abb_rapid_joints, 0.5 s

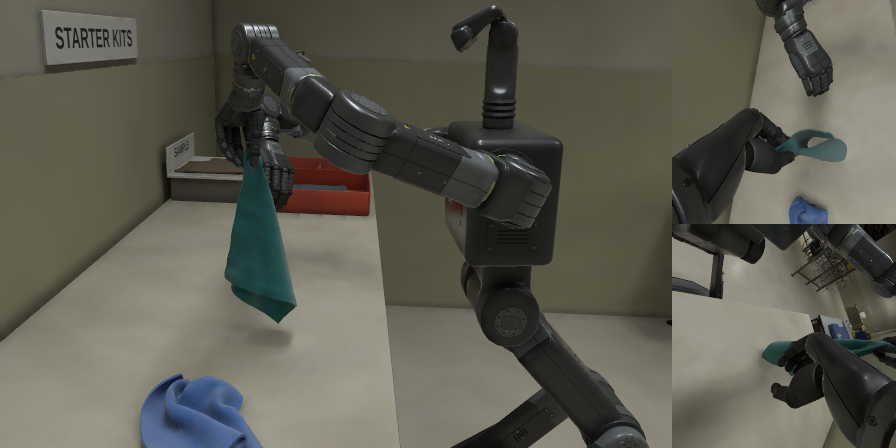R joints 88 36 -69 84 119 -88 -83, 475 -101 242, 20 17 -96, -64 77 1, 27, tips 15 26 124, 21 68 125, 4 67 125, -12 68 121, -27 70 109. L joints 114 27 -82 79 106 -89 1, 493 85 373, -15 21 -97, -55 79 26, 0, tips 16 -38 125, 25 -51 126, 5 -51 127, -12 -47 121, -27 -49 109. Torso joints 283. Base. Camera 320 1231 602, 1 -96 -29, -100 -2 4
T_ROB_R: MoveAbsJ [87.7,36.3,-68.8,84.5,119.3,-88.1,-83.4], vmax, fine, tool0;
T_ROB_R: g_MoveTo 26.6;
T_ROB_R: Set_thumb [15.3,25.8,124.2];
T_ROB_R: Set_index [21.2,67.5,125.1];
T_ROB_R: Set_middle [4.0,67.3,124.9];
T_ROB_R: Set_ring [-12.1,67.7,121.3];
T_ROB_R: Set_little [-27.2,70.0,109.3];
T_ROB_L: MoveAbsJ [114.4,27.5,-81.7,79.0,106.1,-89.1,0.6], vmax, fine, tool0;
T_ROB_L: g_MoveTo 0.0;
T_ROB_L: Set_thumb [15.9,-38.4,125.0];
T_ROB_L: Set_index [24.6,-51.3,126.1];
T_ROB_L: Set_middle [4.6,-51.3,126.8];
T_ROB_L: Set_ring [-12.2,-46.9,121.4];
T_ROB_L: Set_little [-27.2,-48.9,109.3];
Set_torso [283.0];
Set_base [0.0,0.0,0.0];

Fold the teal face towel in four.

T_ROB_R: MoveAbsJ [89.3,37.4,-70.7,80.8,118.9,-88.1,-69.7], vmax, fine, tool0;
T_ROB_R: g_MoveTo 26.5;
T_ROB_R: Set_thumb [15.2,25.7,124.1];
T_ROB_R: Set_index [21.1,68.2,125.1];
T_ROB_R: Set_middle [4.0,67.8,125.1];
T_ROB_R: Set_ring [-12.1,68.0,121.4];
T_ROB_R: Set_little [-27.5,70.7,109.1];
T_ROB_L: MoveAbsJ [114.4,27.4,-81.7,78.9,106.1,-89.1,0.5], vmax, fine, tool0;
T_ROB_L: Set_thumb [17.4,-63.2,114.4];
T_ROB_L: Set_index [19.8,-37.4,120.5];
T_ROB_L: Set_middle [4.9,-43.0,122.3];
T_ROB_L: Set_ring [-12.2,-46.8,121.4];
T_ROB_L: Set_little [-27.2,-48.6,109.3];
Set_base [0.0,0.1,0.0];
